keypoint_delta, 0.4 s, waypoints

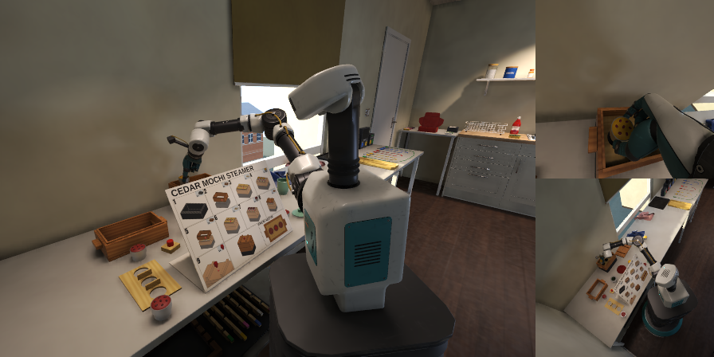R -370 367 1022, -30 95 -9, -29 0 96, 26, tips 15 19 124, 15 75 125, 6 44 63, -10 43 56, -22 42 51. Base. Camera 1399, 0 34 94, 100 -1 0

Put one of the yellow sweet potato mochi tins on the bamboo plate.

R499520500497500516506500486t501512498i501488497m500500500r500499500l500500500 B500500500
